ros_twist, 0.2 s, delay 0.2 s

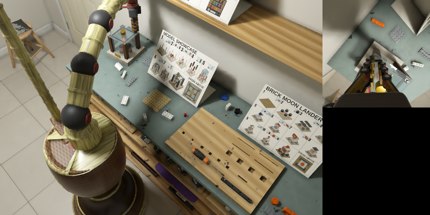R 669 488 190, 0 0 -100, -57 -82 0, 8. Base. Camera -65 -753 1298, 35 47 -81, 79 -61 -1

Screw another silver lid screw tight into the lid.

twist: {linear: {x: 0.014, y: 0.003, z: 0.009}, angular: {x: 0.02, y: 0.01, z: -2.25}}
gripper: {position: 0.000}
cmd_vel: {linear: {x: 0.000, y: 0.000}, angular: {z: 0.00}}
